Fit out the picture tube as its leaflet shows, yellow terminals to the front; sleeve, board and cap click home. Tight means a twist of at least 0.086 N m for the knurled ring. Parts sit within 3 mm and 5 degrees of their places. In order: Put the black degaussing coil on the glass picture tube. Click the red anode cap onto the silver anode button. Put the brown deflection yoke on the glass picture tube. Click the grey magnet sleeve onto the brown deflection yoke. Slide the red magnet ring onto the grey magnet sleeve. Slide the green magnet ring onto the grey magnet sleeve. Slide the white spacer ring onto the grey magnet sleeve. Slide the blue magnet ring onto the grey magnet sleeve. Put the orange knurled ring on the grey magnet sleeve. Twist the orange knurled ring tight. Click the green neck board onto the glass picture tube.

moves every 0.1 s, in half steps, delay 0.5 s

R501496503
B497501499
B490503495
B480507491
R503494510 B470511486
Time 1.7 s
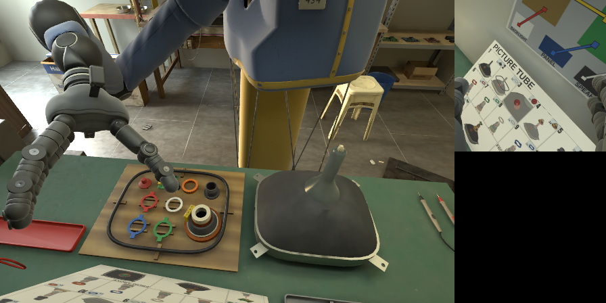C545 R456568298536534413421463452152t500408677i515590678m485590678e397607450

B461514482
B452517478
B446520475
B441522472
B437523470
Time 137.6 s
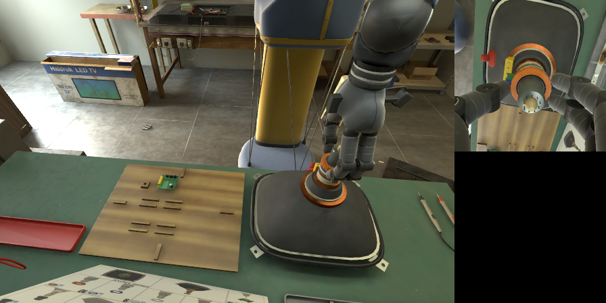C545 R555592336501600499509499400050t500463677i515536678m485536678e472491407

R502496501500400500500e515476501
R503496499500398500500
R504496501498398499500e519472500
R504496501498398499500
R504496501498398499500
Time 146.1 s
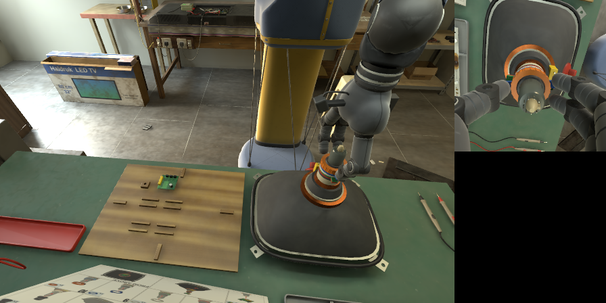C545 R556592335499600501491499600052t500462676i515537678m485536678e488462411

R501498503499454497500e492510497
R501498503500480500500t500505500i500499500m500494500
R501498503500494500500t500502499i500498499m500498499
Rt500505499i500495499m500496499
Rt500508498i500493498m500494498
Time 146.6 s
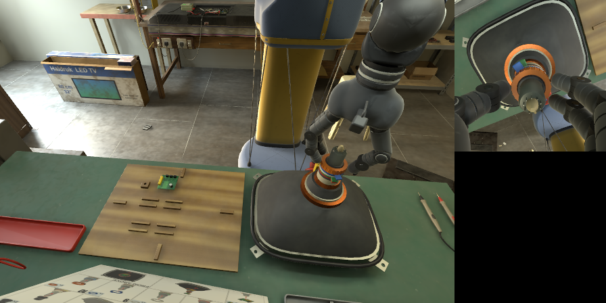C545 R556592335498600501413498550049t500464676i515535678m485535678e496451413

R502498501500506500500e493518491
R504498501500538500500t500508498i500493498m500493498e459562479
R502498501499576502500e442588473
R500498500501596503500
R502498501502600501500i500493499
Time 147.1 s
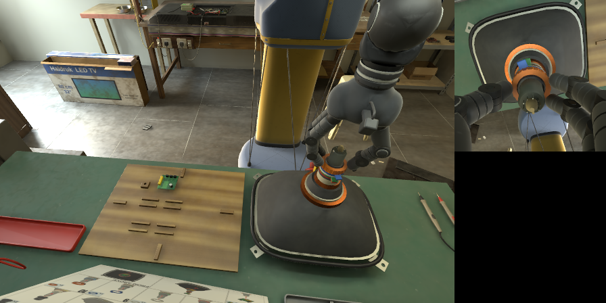C545 R556592336499600500407499537044t500466677i515533678m485532678e495451414

R502498501502598501500
R502498501501594503500e491534490
R500498500501592503500e496524492
R499498502499596502500
R499498502500600500500e486534493
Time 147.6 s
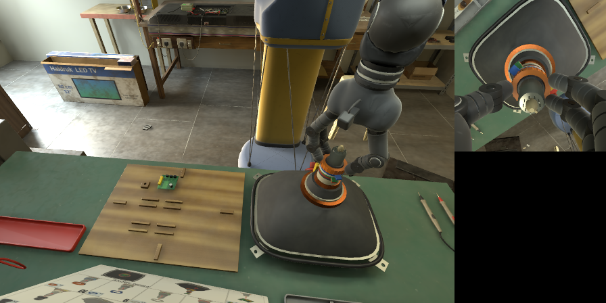C545 R556592335499600501440499580043t500467676i515532678m485531678e486464410

R499498502502600501500
R501498503502590501500e498518495
R501498503502572501500e505500498
R501498504501560503500
R501498504499556502500
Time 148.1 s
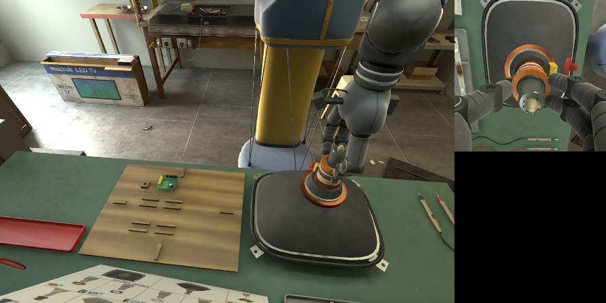C545 R556592335500600501523499597042t500466676i515532678m485531678e481472409

R501498504500556500500e496508499
R501498504500556500500
R501498504500556500500e504496499
R501498503502556501500e506490502
R501498504502556501500
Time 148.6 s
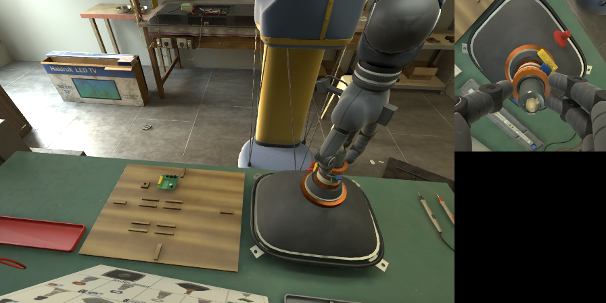C545 R555592335500600501581499558042t500466676i515532678m485531678e479475409

R501498504500556500500
R501498504500556500500e492518497
R502498505500556500500e504496499
R503498503500556500500e509490499
R503498503500556500500
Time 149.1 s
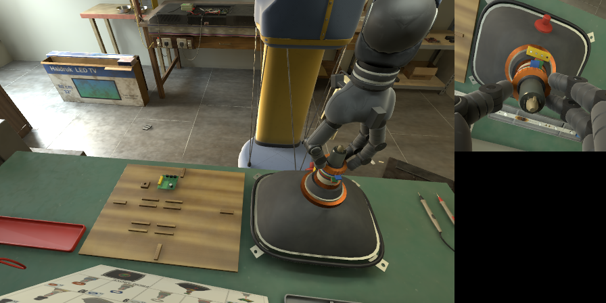C545 R555592335501600501599499510042t500467676i515532678m485531678e479474409

R503498503500556500500
R502498505500558500500e499514496
R502498501500486500500
hold
hold
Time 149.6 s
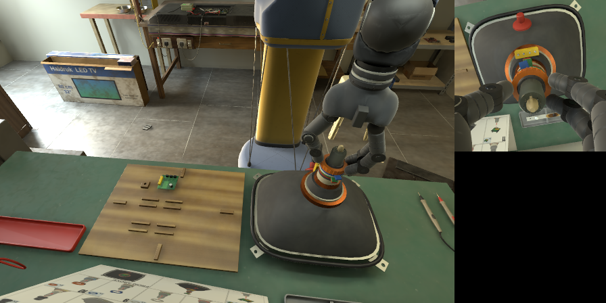C545 R555592335501600500592499460042t500467676i515532678m485531678e478474409

hold
hold
Rt500505499i500496499m500497500
Rt500501500i500499500m500499500
Rt500499500i500501500m500501500
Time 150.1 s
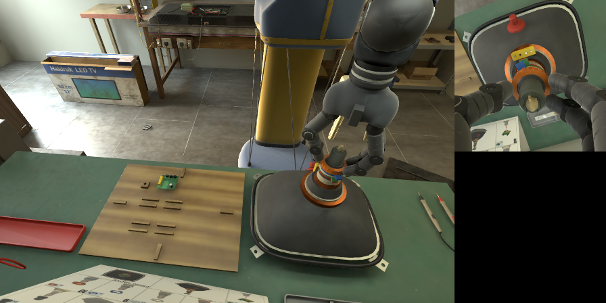C545 R555592335501600500588499452042t500467676i515532678m485530678e478474409

Rt500497500i500502500m500502500
Rt500496500i500504500m500504500
hold
Rt500499500m500503500
hold
hold
Rt500499500m500501500
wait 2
R503504503500502500500
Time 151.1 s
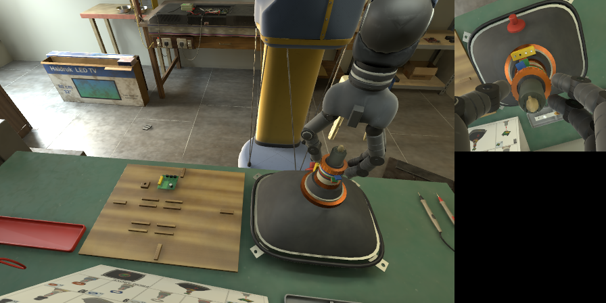C545 R555592335502600500588498452051t500463676i515537678m485535678e478474409

R502510505500506500500
R501508504500512500500
R501502504500518500500
R503498503500520500500
R503496503499518502500
R503496503499518502500
R503496503500518500500
R501498503500516500500
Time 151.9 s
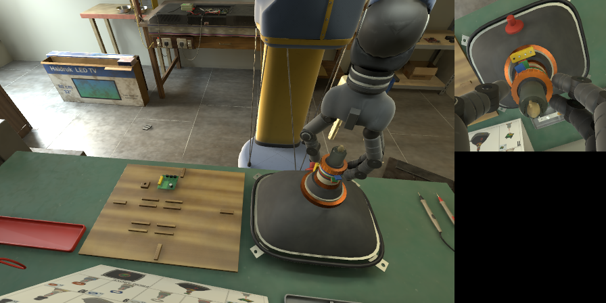C545 R555594335502600499585498447052t500462676i515537678m485536678e477476409

R501498503500514500500e505500498
R501498503500510500500
R502498501
hold
hold
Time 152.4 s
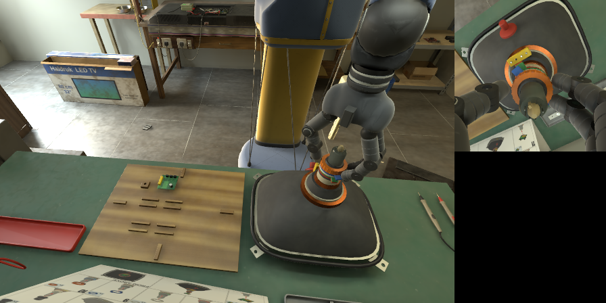C545 R555594336501600499574498433052t500462676i515537678m485536678e476478409

R501500503500484500500
R502500501500472500500
R502502501500478500500e511494498
R504504501
R503502503499506502500
R502498505499514502500
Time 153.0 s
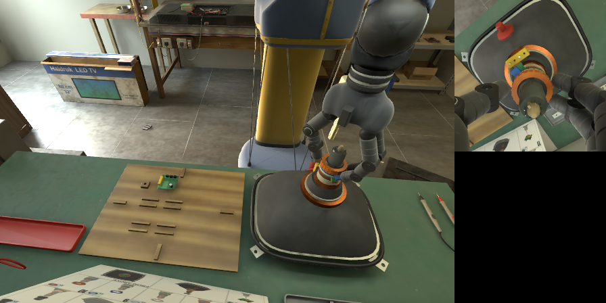C545 R555594336502600499570498429052t500462676i515537678m485537678e476477409

R503496503500514500500
R501498503500514500500
R501498503500512500500
R501498503500512500500m500498500
R500498500500512500500m500497500
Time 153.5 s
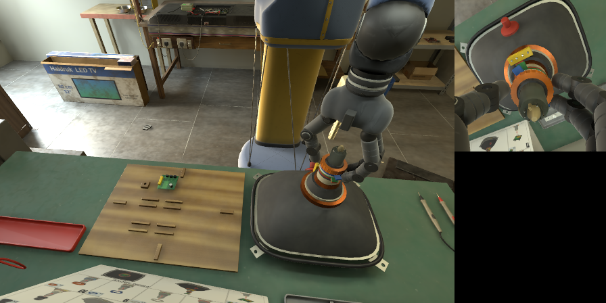C545 R555595336501600499578498438052t500462676i515537678m485537678e477476409

R500498500500512500500
hold
Rm500495499
hold
Rm500494499
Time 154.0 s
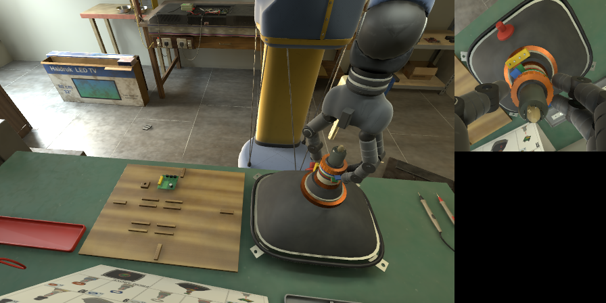C545 R555595336501600499571498429053t500462676i515537678m485539678e476477409

R497498501499500502500
R497498501499486502500m500494499
R497496501499474502500
R501488503501476503500m500494499
R505480504501484503500m500494499
R505482504501492503500
hold
